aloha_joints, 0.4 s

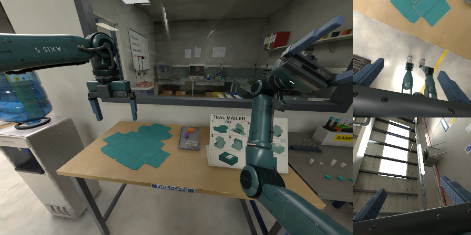R joints 64 2 14 79 4 92 -18, 356 -336 579, -82 -8 56, -25 -84 -48, 110. L joints 131 31 -114 77 -56 97 -139, 499 192 379, 0 0 -100, 0 -100 0, 110. Torso joints 448. Base. Head -2 25. Camera 122 -3 549, 91 -3 -42, -3 -100 0
[2.286, 0.536, -1.990, 1.337, -0.984, 1.700, -2.431, 1.00, 1.112, 0.035, 0.252, 1.378, 0.075, 1.600, -0.312, 1.00, 0.448, 0.000, 0.000, 0.000, -0.031, 0.436]

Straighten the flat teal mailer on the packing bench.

[2.286, 0.537, -1.990, 1.339, -0.984, 1.699, -2.431, 1.00, 0.867, 0.249, -0.148, 1.418, -0.075, 1.551, -0.775, 1.00, 0.448, 0.000, 0.000, 0.000, -0.031, 0.436]
